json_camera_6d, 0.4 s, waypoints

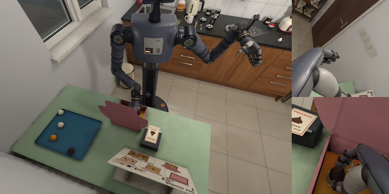R -64 152 1039, 20 75 63, -46 64 -62, 31, tips 15 21 125, 24 66 125, 6 68 125, -10 42 58, -22 41 52. L 558 -216 749, -52 78 -36, -84 -53 6, 96, tips 15 12 123, 21 -106 124, 4 -106 125, -13 -107 122, -28 -104 102. Base. Camera 970, 2 -59 -81
{"right": {"position": [-0.064, 0.152, 1.039], "rotation": [0.865, 0.163, -0.475, -0.460, 0.637, -0.619], "gripper": 0.031, "thumb": [0.015, 0.021, 0.125], "index": [0.024, 0.066, 0.125], "middle": [0.006, 0.068, 0.125], "ring": [-0.010, 0.042, 0.058], "little": [-0.022, 0.041, 0.052]}, "left": {"position": [0.558, -0.216, 0.749], "rotation": [0.149, -0.332, -0.931, -0.844, -0.534, 0.056], "gripper": 0.096, "thumb": [0.015, 0.012, 0.123], "index": [0.021, -0.106, 0.124], "middle": [0.004, -0.106, 0.125], "ring": [-0.013, -0.107, 0.122], "little": [-0.028, -0.104, 0.102]}, "base": [0.000, 0.000, 0.000]}

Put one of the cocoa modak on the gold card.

{"right": {"position": [-0.064, 0.159, 1.048], "rotation": [0.864, 0.163, -0.476, -0.461, 0.636, -0.619], "gripper": 0.016, "thumb": [0.016, 0.030, 0.123], "index": [0.023, 0.060, 0.124], "middle": [0.006, 0.067, 0.125], "ring": [-0.010, 0.042, 0.058], "little": [-0.021, 0.041, 0.052]}, "left": {"position": [0.558, -0.216, 0.749], "rotation": [0.149, -0.332, -0.931, -0.844, -0.533, 0.055], "gripper": 0.096, "thumb": [0.015, 0.012, 0.123], "index": [0.021, -0.106, 0.124], "middle": [0.004, -0.106, 0.125], "ring": [-0.013, -0.107, 0.122], "little": [-0.028, -0.104, 0.102]}, "base": [0.000, 0.000, 0.000]}
